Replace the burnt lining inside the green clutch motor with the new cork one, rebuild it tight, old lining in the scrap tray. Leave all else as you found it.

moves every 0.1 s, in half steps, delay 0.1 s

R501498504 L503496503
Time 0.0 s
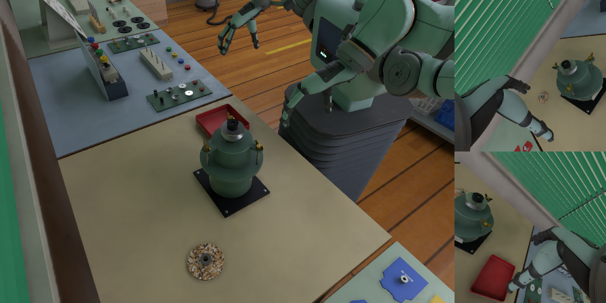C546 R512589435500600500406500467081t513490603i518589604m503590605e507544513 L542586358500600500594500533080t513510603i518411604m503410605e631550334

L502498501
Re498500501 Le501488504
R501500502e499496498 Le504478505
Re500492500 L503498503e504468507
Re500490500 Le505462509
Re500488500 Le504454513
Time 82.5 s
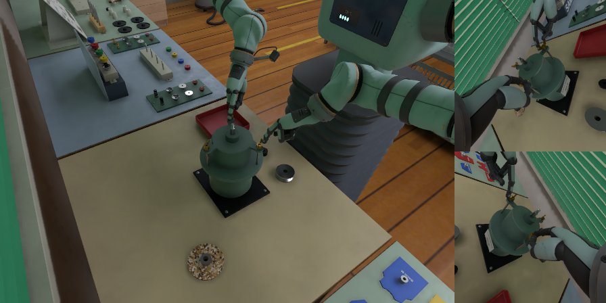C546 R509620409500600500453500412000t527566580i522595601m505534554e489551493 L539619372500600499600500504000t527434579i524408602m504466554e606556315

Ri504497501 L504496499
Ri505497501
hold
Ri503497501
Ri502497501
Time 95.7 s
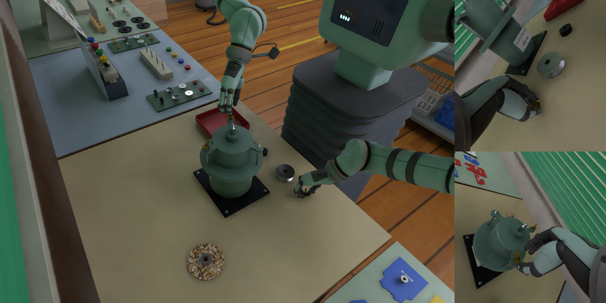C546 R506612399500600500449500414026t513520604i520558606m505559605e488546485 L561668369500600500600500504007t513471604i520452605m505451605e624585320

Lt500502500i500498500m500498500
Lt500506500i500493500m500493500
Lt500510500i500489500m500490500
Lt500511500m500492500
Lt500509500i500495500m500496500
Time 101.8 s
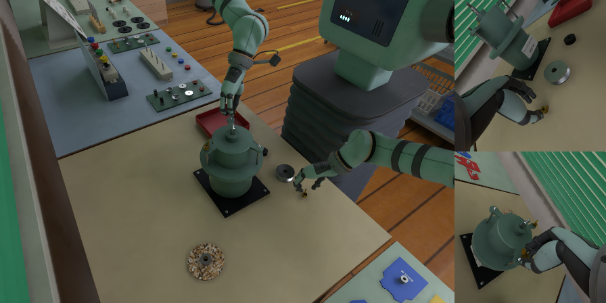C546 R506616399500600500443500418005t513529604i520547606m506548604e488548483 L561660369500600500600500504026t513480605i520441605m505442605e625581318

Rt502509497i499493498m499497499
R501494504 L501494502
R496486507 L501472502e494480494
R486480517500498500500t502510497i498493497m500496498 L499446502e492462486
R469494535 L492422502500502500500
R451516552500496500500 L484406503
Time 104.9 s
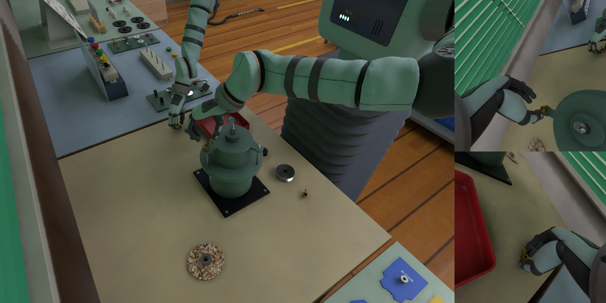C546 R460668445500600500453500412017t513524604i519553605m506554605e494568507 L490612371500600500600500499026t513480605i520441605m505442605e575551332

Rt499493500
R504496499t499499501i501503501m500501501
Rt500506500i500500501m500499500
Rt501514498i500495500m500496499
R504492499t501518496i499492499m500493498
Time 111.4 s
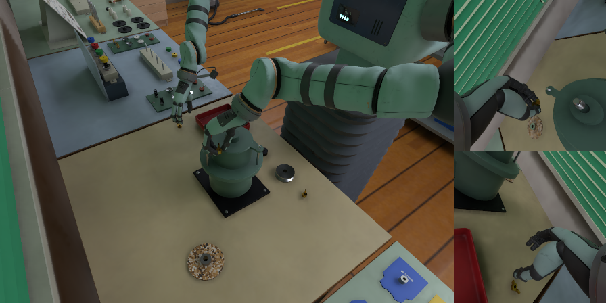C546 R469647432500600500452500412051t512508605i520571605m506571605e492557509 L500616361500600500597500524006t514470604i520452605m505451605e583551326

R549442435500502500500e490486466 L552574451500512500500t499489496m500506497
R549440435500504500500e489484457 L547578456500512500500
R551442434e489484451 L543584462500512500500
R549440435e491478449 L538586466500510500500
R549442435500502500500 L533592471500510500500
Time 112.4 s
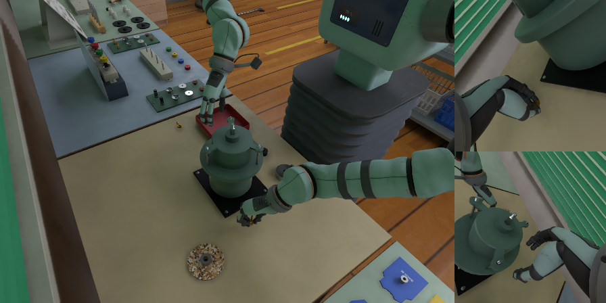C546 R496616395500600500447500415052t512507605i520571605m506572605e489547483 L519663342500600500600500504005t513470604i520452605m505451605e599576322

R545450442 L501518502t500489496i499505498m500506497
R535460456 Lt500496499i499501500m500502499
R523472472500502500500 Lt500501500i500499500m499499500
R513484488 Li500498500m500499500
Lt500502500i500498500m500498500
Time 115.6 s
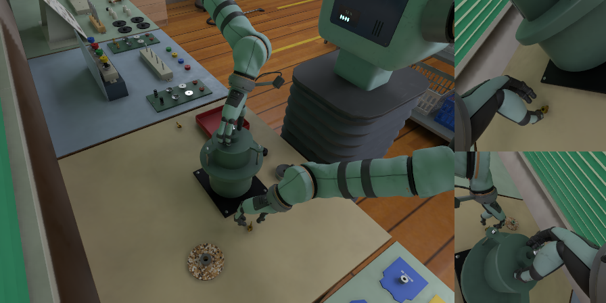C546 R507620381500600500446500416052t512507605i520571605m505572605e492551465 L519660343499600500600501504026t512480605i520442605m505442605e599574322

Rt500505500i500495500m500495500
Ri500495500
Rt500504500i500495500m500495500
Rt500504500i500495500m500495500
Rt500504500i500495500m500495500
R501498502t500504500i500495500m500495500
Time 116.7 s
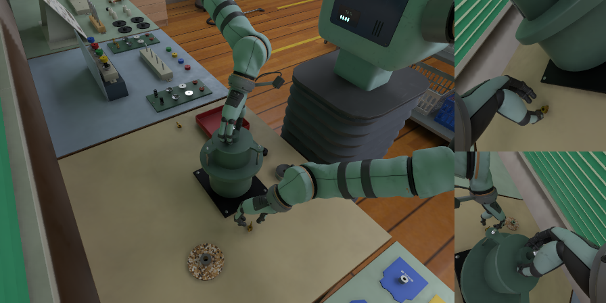C546 R506620380500600500446500416032t513517605i521563605m505562605e492551465 L519660342499600500600500504026t512480605i520442605m505442605e599574322

Rt501515496i499491498m500490497
Rt502524492i498486497m499485495
hold
Rt502519494i499490498m499489497
Rt503522493i499489498m500488496
Rt503525491i498488497m500486495
Rt503526491i498487497
hold
Lt500503501i499495502m500503498
Lt500512501i498485502m499514488
Lt500522500i495476500m499520474
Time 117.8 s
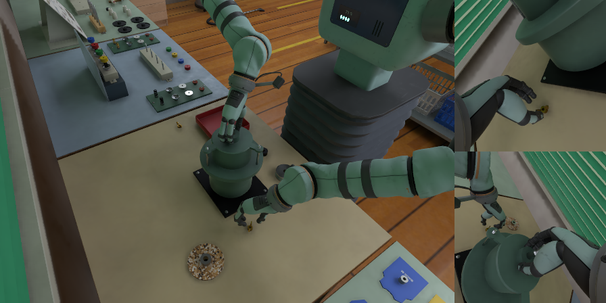C546 R507620380500600500446500416028t512520604i521560605m505561605e492551465 L519660342499600500600501504027t512481605i520441605m505442605e599574322

Lt500526498i494476497m500518466
Lt501520498i495483497m501508473
Li497492498m501502483
Lt500505499
Lm500500495
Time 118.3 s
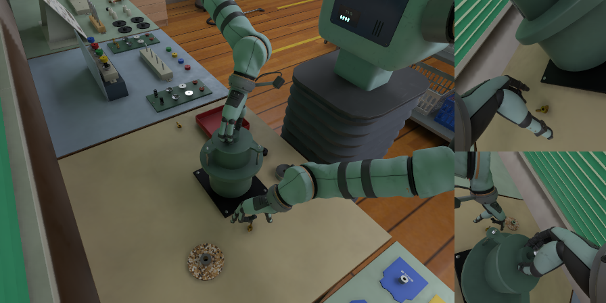C546 R507620380500600500446500416028t512520604i521560605m505561605e492551465 L519660342499600500600501504059t513509604i514411604m505463567e599574322

R501494502 Lm500500498
R501476502
R501454504 L501492502t500497501i500502501
R501436504 L501472504502498499500t500492501i499508501
R501422502e501448504 L502448508506496500500t500489501i499511501
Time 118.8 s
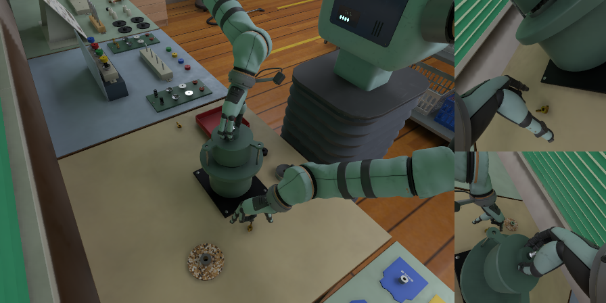C546 R506616380500600500446501416028t512520604i521560605m505561605e491548466 L519660342500600500600500504060t513510603i513411604m505463563e599574321

R503418503e503444503 L498426513509496502500t500488500i500512500
R503420503e504446507 L494412523511494501500t500498500i500502500e500472492
R501422502e506450506 L493408531513494500500t500492501i500508501m500500498e501446489
R497422503e505452511 L491404538513494502500t500496500i500503500m500500499e489434493
R485438513e502468520 L487412546513492502500t500492500i500508500
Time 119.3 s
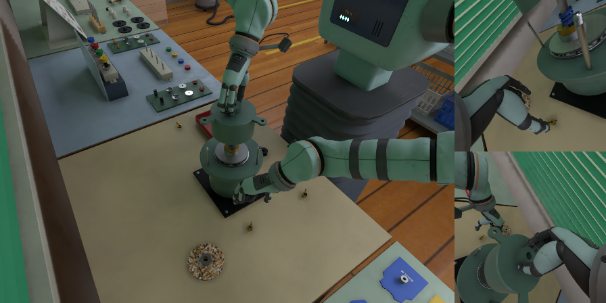C546 R506595380500600500446500416027t513520604i521560605m505561605e492534468 L517640347498600509600501508043t513499605i512424605m505463562e601562318

R466450525e497476539 L484414551513494502500t501489499i501510499m500500498
R441476539 L482418558513494500500t500500499i500499500m500500501
R421504551 L481422562513494500500t500503500
R416528553 L479426567513494502500
R421544551 L479430569513494502500
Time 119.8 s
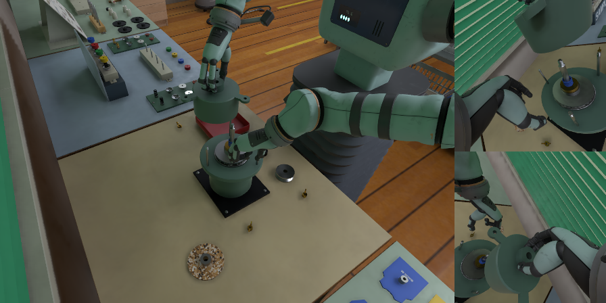C546 R494587388500600500446501416027t513520604i521560605m505561605e491530480 L513618361496598521599501515032t513491604i513430605m505463562e597550318

R430558546 L481440568513494500500
R439568539 L484452563511494501500
R446576535 L487472548509496502500
R453582531499500502500 L492490530
R461588524 L498498513502500501500
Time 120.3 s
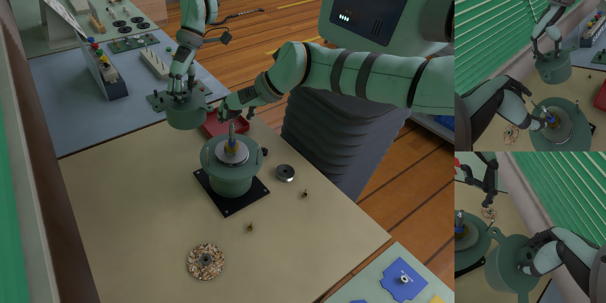C546 R474605400501600500446501416027t513520604i521560605m505561605e489542492 L507604379494595531598500521036t513494605i513428605m505463562e589546322

R468592520e500552500
R476594516
R485596511
R492596507
R497594505
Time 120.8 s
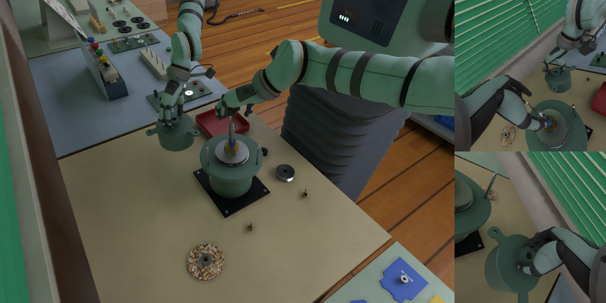C546 R465632405500600500446500416027t513520604i521560605m505561605e489558492 L506604380493595532598500521036t513494605i513428605m505463562e588546323

R501574502
R504552499
R506532498
R504518499t501520494i498491498m500489497
R504506499500500500500t500507498i499497499m500496499
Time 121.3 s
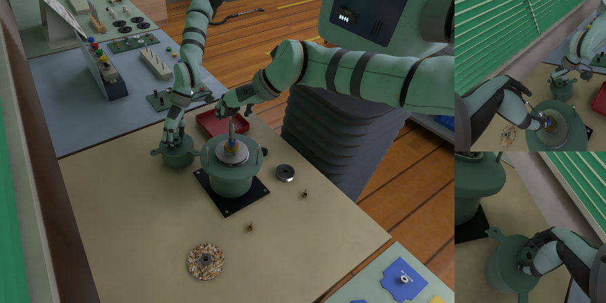C546 R464651406500600500446500416027t513520604i521560605m505561605e492571489 L506604380493595532598500521036t513494605i513428605m505463562e588546323

Rt500499500i500501500m500501500
Rt500499500i500501500m500501500
Rt500498500i500502500m500502500
Rt500498500i500502500m500502500
Rt500493500i500506500m500506500
Rt500487500i500510500m500513500
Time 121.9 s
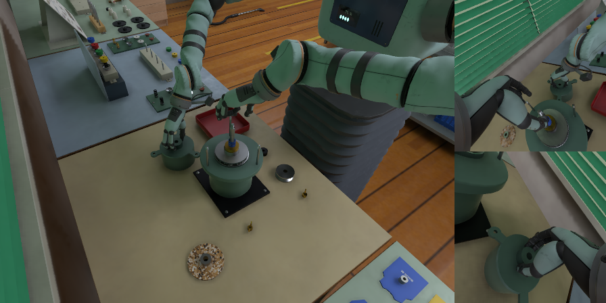C546 R464652406500600500446500416033t513518604i521562605m505563605e492572488 L507604380493595532598500521036t513494605i513428605m505463562e588547323

Rt500486499i500508500m501514499
Rt500492499i499505500m501512499
Rt500499500
Rm500498500
Rm500493501
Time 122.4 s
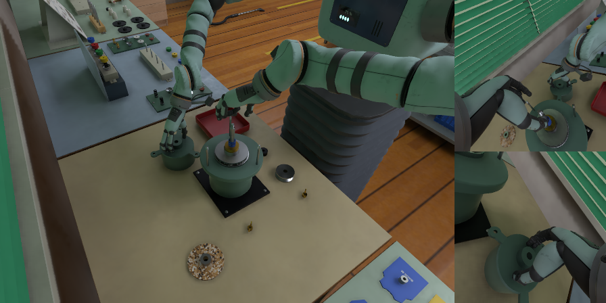C546 R464652406500600500446500416058t513505604i520571605m505579604e492572488 L506604380493595532598500521036t513494605i513428605m505463562e588547323

hold
Rt500501500
Rm500498500
R502496501m500498500
hold
R502492501
R502482501m500501500
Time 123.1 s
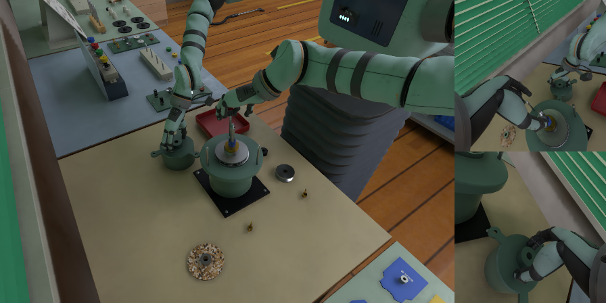C546 R464652406500600500446500416052t513507604i520572605m505571605e492572488 L506604380493595532598500521036t513494605i513428605m505463562e588547323

R502470499m500501500
R502466499
R502466501
R502478501
hold
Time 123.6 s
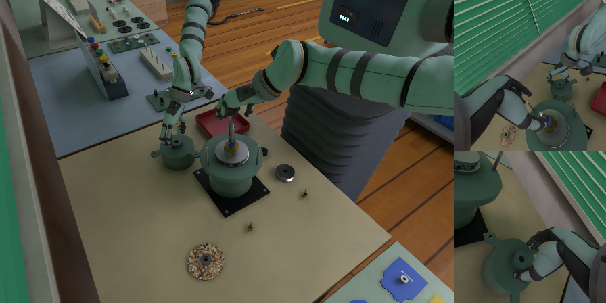C546 R464646406500600500446500416052t513507604i520572605m505572605e491568490 L506604380493595532598500521036t513494605i513428605m505463562e588546323

hold
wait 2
R504496499
hold
R504496499
hold
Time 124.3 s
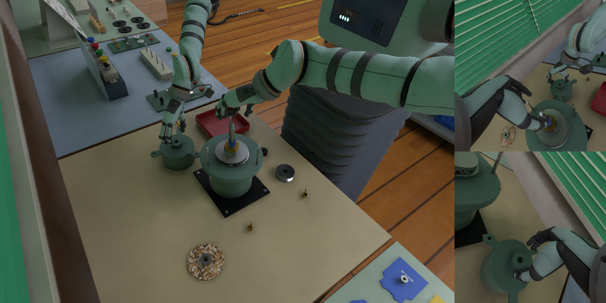C546 R464645406500600500446500416052t513507604i520572605m505572605e491567490 L506604380493595532598500521036t513494605i513428605m505463562e588546323

hold
hold
L502522499
L502550499500498500500
L504568499e494546506
L504576499
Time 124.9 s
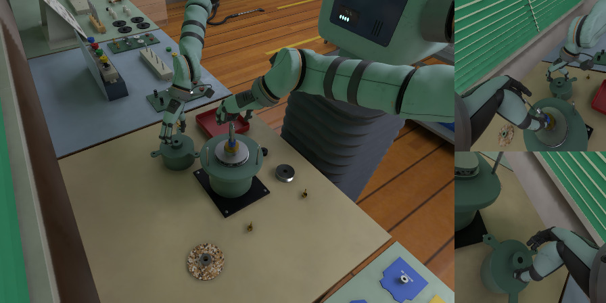C546 R464645406500600500446500416052t513507604i520572605m505572605e491567490 L506609380493595532598500521036t513494605i513428605m505463562e587551323

L502578501
L502574501
L502552499
L502530501
L504514501
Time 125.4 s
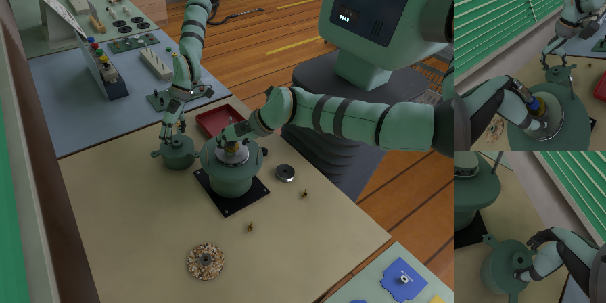C546 R464645406500600500446500416052t513507604i520572605m505572605e491567490 L506629380493595532598500521036t513494605i513428605m505463562e587564325

hold
hold
Lt500497500i500502500
Lt500495500i500504500
Li500504500
Lt500496500i500505500
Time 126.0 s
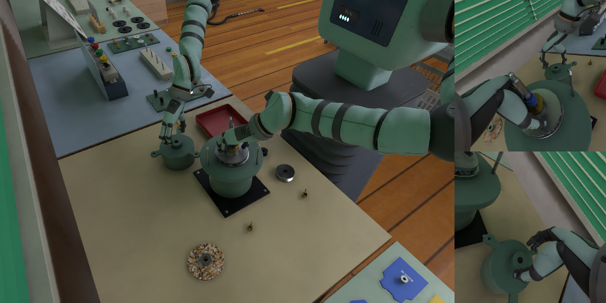C546 R464645406500600500446500416052t513507604i520572605m505572605e491567490 L507631380493595532598500521032t513491605i513430605m505463562e587566326

Lt500496500i500505500
Li500505500
Lt500496500i500505500
Lt500496500i500501500
Lt499496500
Lt500495499i501507499
Lt501484497i502519496m500500498
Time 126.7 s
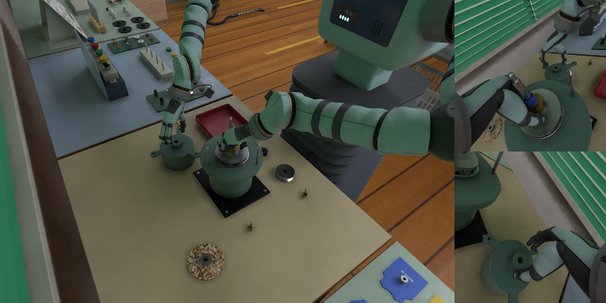C546 R464645406500600500446500416052t513507604i520572605m505572605e491567490 L507631380493595532598500521024t513486605i512435606m505463562e587566326

Lt502474492i503529491m500500497
Lt503471491i504530490
Lt503470490i505530489m500500497
hold
Lm500500497
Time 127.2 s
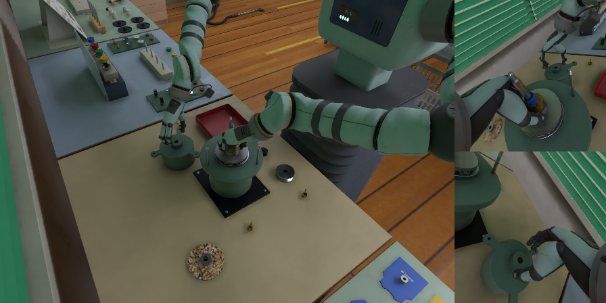C546 R464645406500600500446500416052t513507604i520572605m505572605e491567490 L507632380493595532598500522021t513484604i515437605m505463559e587566326

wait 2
Rt500498501i499503501m500496499 Lm500500498
Rt500493501i497508501m499482492
Rt500487500i495513500m499470476
Rt500485498i494513498m500471464 Lm500500498
Ri496509498m501482470
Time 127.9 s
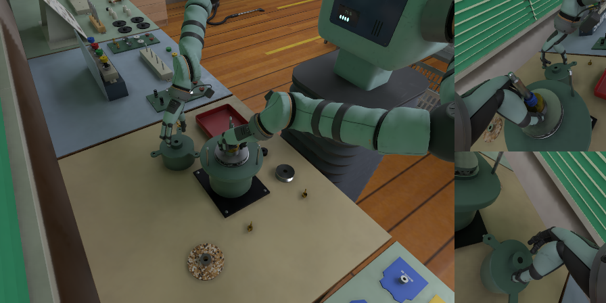C546 R464645406500600500446500416054t512500605i517580606m504554596e491567490 L507632380493595532598500521021t513484604i514437605m505463555e587566326

hold
Rm500498494
Rm500500495
Rt500501500i499499500
R510484497499502498500t500511501i499494501 L502484501t505471490m500499499
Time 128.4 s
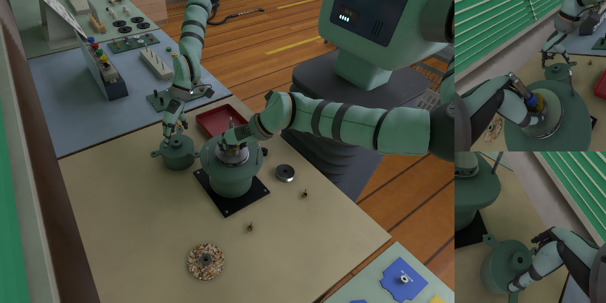C546 R464645406500600500446500416060t512490603i513588604m505536565e491567490 L507632380493595532598500521021t513484604i514437605m505463553e587566326

R520466490497504497500t500516502i499489501e496480499 L502464501
R536448481494508494500t500515501i500490500 L502444501
R553438474493510490500t500513500 L502428499e496446493
R563432466491510490500t500510500i500493499 L502422501e494440495
R566432463491512490500t500505500i500492500 L502422501
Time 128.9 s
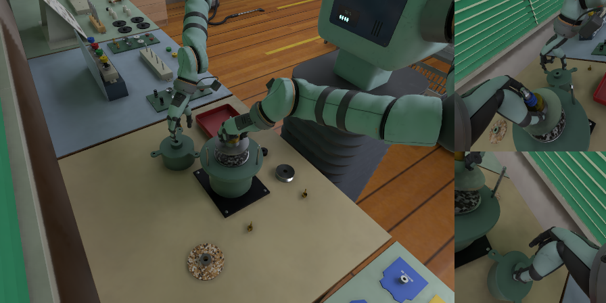C546 R472635401505600496441499419036t512506605i513574606m505537563e490563490 L506621380493595532598500522021t515484604i514437605m505462553e587559324

R568436463490512488500t500503500i500496500 L502426499
R568436463490510488500i500496500 L504432499
R568438463492510488500t501506499i501493499m500500499 L519442488
R567438461493512490500t500501500i500498500 L541452469
R569440460491512490500t501509499i501491499 L561470452
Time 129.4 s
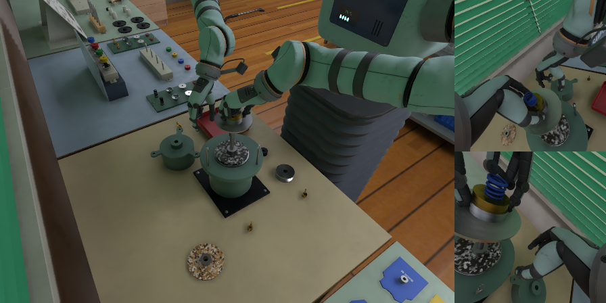C546 R490618391514598486433499426025t512513604i513566605m505537563e489558486 L508603379493595532598500522021t515484604i514437605m505462553e589545322

R568442463491510490500t500498500i500502500 L578490441
R556452471493508492500 L581514438
R538466480496506493500m500500501 L576536441
R522480489 L568556450t501471490
L558570457e556526491
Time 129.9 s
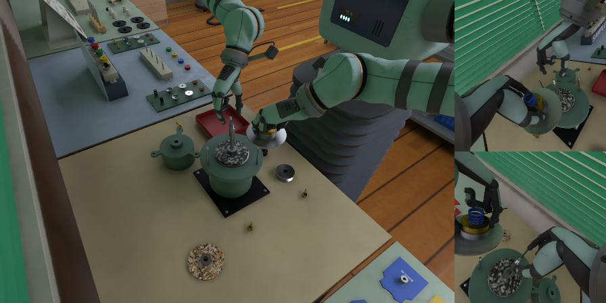C546 R506605381520595478426500432024t513514604i513565605m505537562e489555477 L527603363492594532598501522021t515484604i514437605m505462553e612543313

L546580465
R499498504498500501500 L537588472
L533594479
L526596484
L519598488
